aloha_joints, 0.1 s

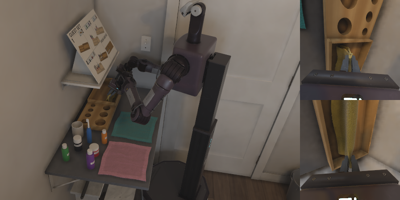R joints 12 5 -13 92 -5 -66 88, 621 -154 91, 58 4 -81, 75 34 56, 8. L joints 22 19 -50 98 2 -76 -19, 555 51 90, 59 4 -81, 75 35 56, 8. Torso joints 835. Base. Camera -305 1380 1160, 32 -76 -57, -90 -43 7
[0.381, 0.334, -0.872, 1.703, 0.042, -1.324, -0.340, 0.07, 0.203, 0.094, -0.225, 1.606, -0.081, -1.159, 1.539, 0.08, 0.835, 0.000, 0.000, 0.000]

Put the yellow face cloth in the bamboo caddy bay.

[0.368, 0.300, -0.820, 1.657, 0.000, -1.310, -0.367, 0.07, 0.235, 0.076, -0.220, 1.547, -0.084, -1.162, 1.536, 0.07, 0.835, 0.000, 0.000, 0.000]
